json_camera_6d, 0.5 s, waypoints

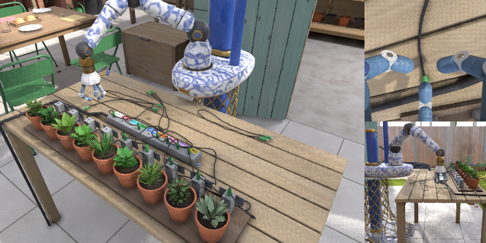R -435 -115 1357, 1 81 58, 10 58 -81, 32, tips 0 -24 133, 21 12 133, -21 12 133. Base. Camera 736, -1 -81 -58
{"arm": {"position": [-0.435, -0.115, 1.357], "rotation": [0.995, -0.067, 0.078, 0.102, 0.576, -0.811], "gripper": 0.032, "thumb": [0.000, -0.024, 0.133], "index": [0.021, 0.012, 0.133], "middle": [-0.021, 0.012, 0.133]}, "base": [0.000, 0.000, 0.000]}

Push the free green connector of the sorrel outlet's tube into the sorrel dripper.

{"arm": {"position": [-0.462, -0.085, 1.362], "rotation": [0.944, 0.189, -0.271, -0.331, 0.550, -0.767], "gripper": 0.033, "thumb": [0.000, -0.024, 0.133], "index": [0.021, 0.013, 0.133], "middle": [-0.021, 0.013, 0.133]}, "base": [0.000, 0.000, 0.000]}
